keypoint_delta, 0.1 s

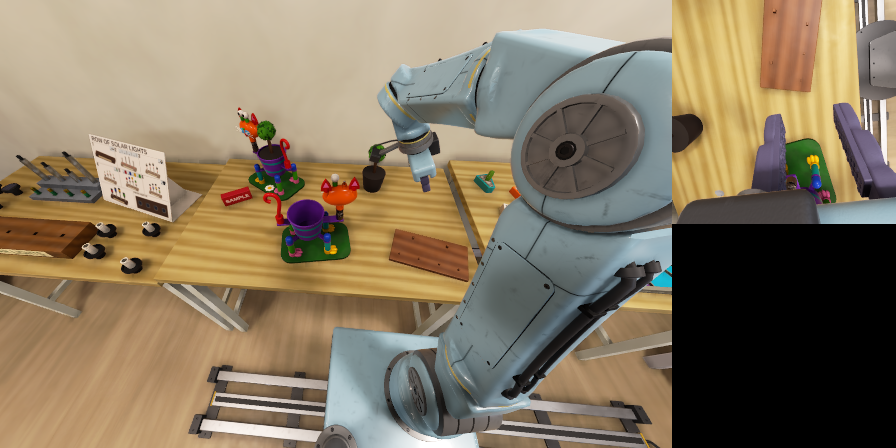R 207 344 430, 43 90 0, -4 1 -100, 35. Base. Camera 695, 0 78 63, 100 0 0

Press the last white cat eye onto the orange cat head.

R552508481490504504496503504 B500500500
